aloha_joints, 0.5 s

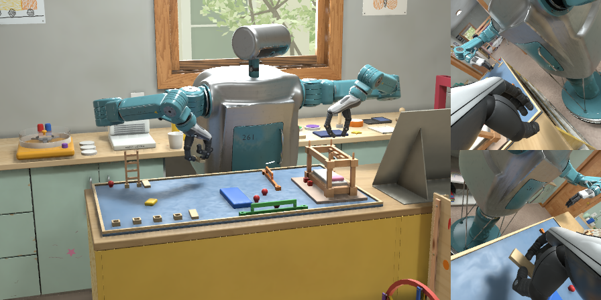R joints 93 85 -68 123 127 -86 -63, 355 -306 83, -3 -6 -100, -23 97 -5, 7, tips 18 31 106, 18 62 108, 6 44 65. L joints 104 77 -71 132 130 -78 -47, 338 224 121, 0 0 -100, 23 97 0, 22, tips 15 -28 124, 23 -65 125, 6 -65 125. Torso joints 176. Base. Camera 2159 -974 591, -89 38 -24, 39 92 -1
[1.821, 1.349, -1.235, 2.298, 2.266, -1.367, -0.820, 0.23, 0.015, -0.028, 0.124, 0.023, -0.065, 0.125, 0.006, -0.065, 0.125, 1.627, 1.481, -1.183, 2.138, 2.213, -1.508, -1.097, 0.07, 0.018, 0.031, 0.106, 0.018, 0.062, 0.108, 0.006, 0.044, 0.065, 0.176, 0.000, 0.000, 0.000]

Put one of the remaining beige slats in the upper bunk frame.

[1.821, 1.350, -1.235, 2.298, 2.267, -1.367, -0.821, 0.23, 0.015, -0.028, 0.124, 0.023, -0.065, 0.126, 0.006, -0.066, 0.125, 1.815, 1.235, -1.252, 2.218, 1.962, -1.286, -0.248, 0.00, 0.018, 0.037, 0.103, 0.019, 0.055, 0.104, 0.006, 0.045, 0.063, 0.176, 0.000, 0.000, 0.000]
